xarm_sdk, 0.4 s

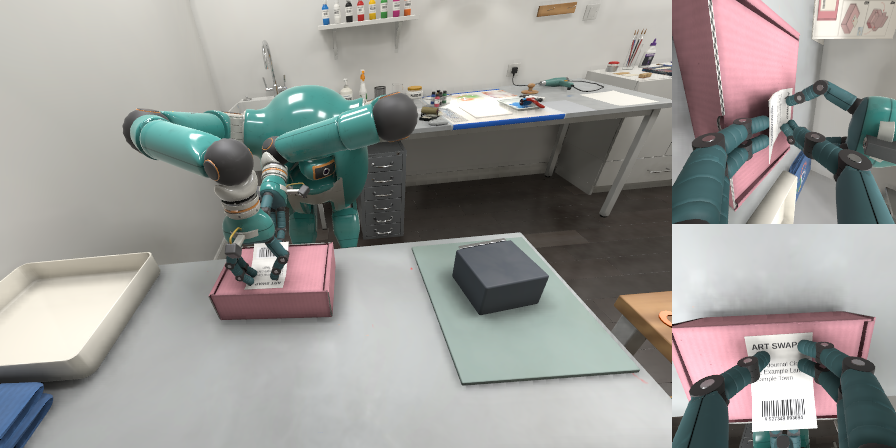R 596 -65 890, 1 -1 -100, -3 -100 1, 29, tips 0 -24 145, 12 23 147, -12 22 147. L 519 -58 917, 86 -3 -50, 50 -2 86, 25, tips 0 19 145, 12 -23 147, -12 -23 146. Base. Camera 1035 121 1293, -83 -6 -56, 0 100 -9
right.set_servo_cartesian([596.4, -64.6, 890.3, 179.2, -0.5, -1.7])
right.set_gripper_position(197)
right.move_thumb(0.0, -23.8, 145.3)
right.move_index(11.5, 22.7, 146.8)
right.move_middle(-11.5, 22.5, 146.9)
left.set_servo_cartesian([518.9, -58.0, 917.1, 120.3, 0.0, 88.2])
left.set_gripper_position(168)
left.move_thumb(0.0, 18.6, 145.4)
left.move_index(11.5, -23.3, 146.7)
left.move_middle(-11.5, -23.5, 146.4)
base.move(0.0, 0.0, 0.0)

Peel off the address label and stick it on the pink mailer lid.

right.set_servo_cartesian([596.5, -64.3, 883.1, 179.4, -0.3, -1.7])
right.set_gripper_position(230)
right.move_thumb(0.0, -27.7, 146.3)
right.move_index(11.5, 23.1, 147.2)
right.move_middle(-11.5, 24.2, 148.1)
left.set_servo_cartesian([517.3, -57.9, 917.6, 120.5, 0.0, 88.1])
left.set_gripper_position(135)
left.move_thumb(0.0, 19.3, 145.3)
left.move_index(11.5, -17.9, 146.5)
left.move_middle(-11.5, -18.5, 146.4)
base.move(-0.1, -0.1, 0.0)
